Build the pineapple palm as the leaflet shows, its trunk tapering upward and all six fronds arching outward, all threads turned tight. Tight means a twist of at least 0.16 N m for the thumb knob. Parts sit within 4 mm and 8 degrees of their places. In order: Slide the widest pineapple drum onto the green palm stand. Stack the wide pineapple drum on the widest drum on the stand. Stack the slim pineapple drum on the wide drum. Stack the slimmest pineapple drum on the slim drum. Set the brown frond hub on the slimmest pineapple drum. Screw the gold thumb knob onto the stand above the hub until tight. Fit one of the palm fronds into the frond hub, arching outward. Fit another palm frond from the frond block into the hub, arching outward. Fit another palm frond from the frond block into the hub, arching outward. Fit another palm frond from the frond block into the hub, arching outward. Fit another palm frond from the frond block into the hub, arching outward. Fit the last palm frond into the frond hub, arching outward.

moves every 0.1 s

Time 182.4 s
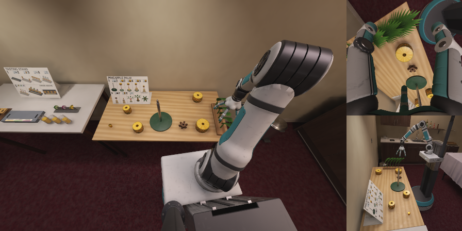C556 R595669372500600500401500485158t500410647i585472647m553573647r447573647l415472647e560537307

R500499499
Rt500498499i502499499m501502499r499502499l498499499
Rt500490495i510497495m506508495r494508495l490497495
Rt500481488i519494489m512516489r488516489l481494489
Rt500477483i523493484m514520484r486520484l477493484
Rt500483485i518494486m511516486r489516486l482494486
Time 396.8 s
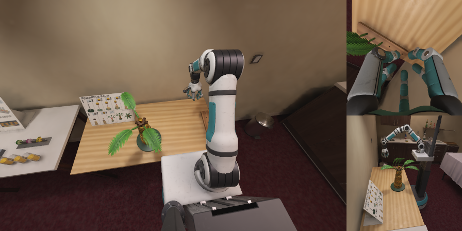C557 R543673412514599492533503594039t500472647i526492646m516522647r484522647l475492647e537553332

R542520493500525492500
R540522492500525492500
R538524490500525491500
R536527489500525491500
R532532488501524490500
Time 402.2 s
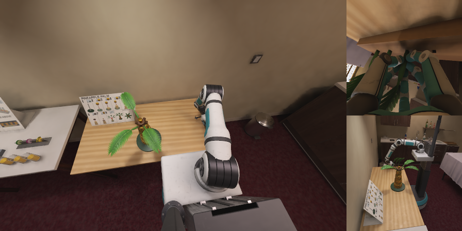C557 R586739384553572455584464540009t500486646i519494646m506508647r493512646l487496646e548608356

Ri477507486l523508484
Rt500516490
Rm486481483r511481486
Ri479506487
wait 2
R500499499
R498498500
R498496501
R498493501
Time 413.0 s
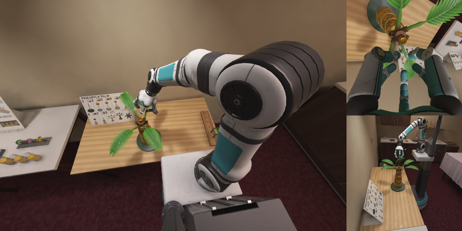C556 R453634357456590503422460548038t500473646i526491646m516522647r484522647l474492647e530527283

R520472515492514491500
R528482525490520489500
R533493530491523488500
R538501533492524489500
R540505532492525490500
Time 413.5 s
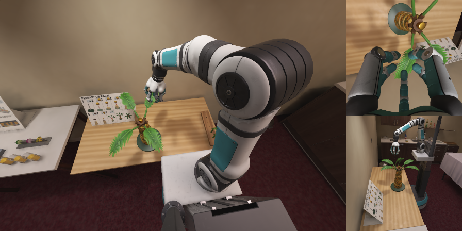C556 R471629372476597501443485580038t500473646i526491646m516522647r484522647l474492647e530528287

R542509530493526490500
R543512529494526490500
R545514527494526491500
R546515526495526492500
R547516524495526492500
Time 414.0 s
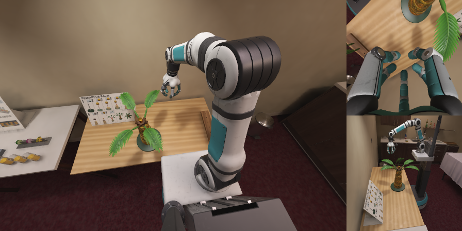C556 R495636387492600497487502599038t500473646i526491646m516522647r484522647l474492647e529532299

R548518521495526491500
R549520519495526491500
R550522517495526492500
R551523514496526492500
R551524512496526492500
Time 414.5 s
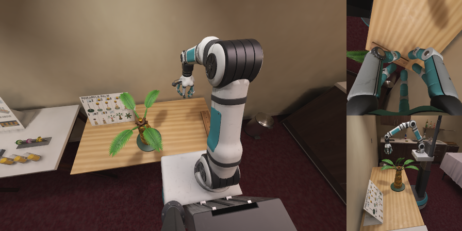C556 R522649397504599488538510592038t500473646i526491646m516522647r484522647l474492647e532538314

R551526509496526492500
R551527506496525492500
R550528503496525492500
R550530501496525492500
R549532499496525492500
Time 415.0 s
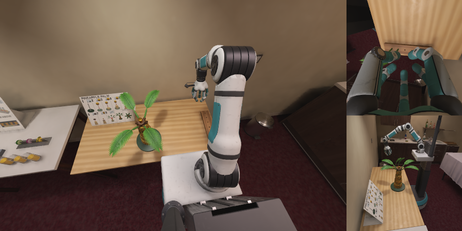C557 R550665400509597476578508562038t500473646i526491646m516522647r484522647l474492647e541548327

R547533496496525492500
R546534493497525492500
R544536490497525492500
R541538488496525492500
R539540486496524492500
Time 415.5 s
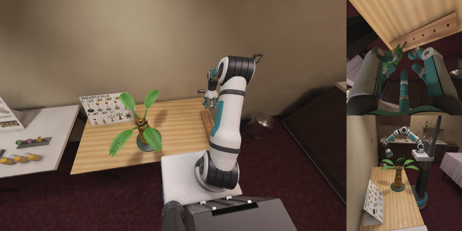C557 R573685395508593463598498517038t500473646i526491646m516522647r484522647l474492647e552562338

R536542484496524492500
R532543483496524492500
R523541484496519493500
R514538486495512494500
R507535489493506496500
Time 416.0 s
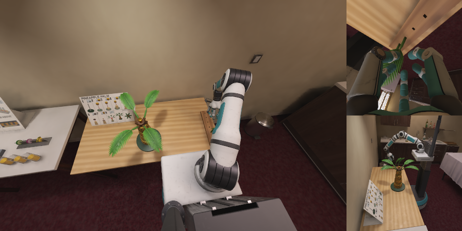C557 R586708387505588452598485484038t500473646i526491646m516522647r484522647l474492647e562579346

R502533491491502498500
R500527492492500499500
R500520494494499499500
R500510497
hold
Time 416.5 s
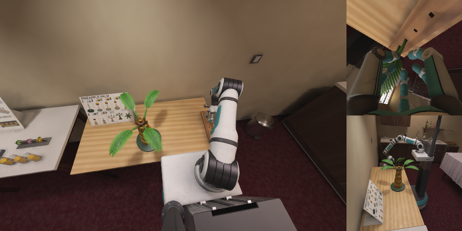C557 R587719384506582443597482485038t500473646i526491646m516522647r484522647l474492647e563595351

hold
R500499498
hold
R500503497499500500500
R500510493496500500500
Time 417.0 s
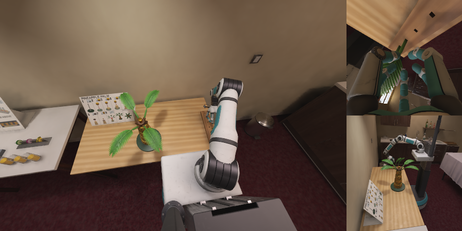C557 R587720383506581442597482486038t500473646i526491646m516522647r484522647l474492647e563595351

R500516490494500499500
R500518489493500499500
R499518488493500499500
R499518487494501499500
R500516487495501500500
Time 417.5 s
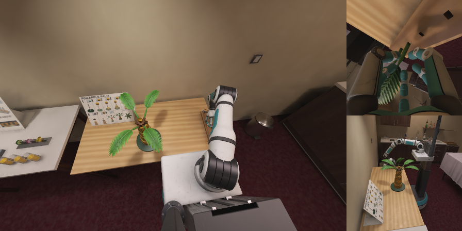C557 R587730377507573432597479487038t500473646i526491646m516522647r484522647l474492647e564608353

R501513488
R501511489
R501510489
R501510488l500500499
R500510488
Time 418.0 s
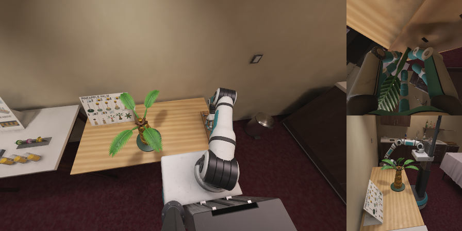C557 R587737371507572431597479487038t500473646i526491646m516522647r485522647l475491646e565612353

R500507491
R500503495l499501500
Rl498501500
Rt500501500m499499500r500499500l499501500
Rt500504500i496501500m497496500r502496500l503502500
Rr503496500
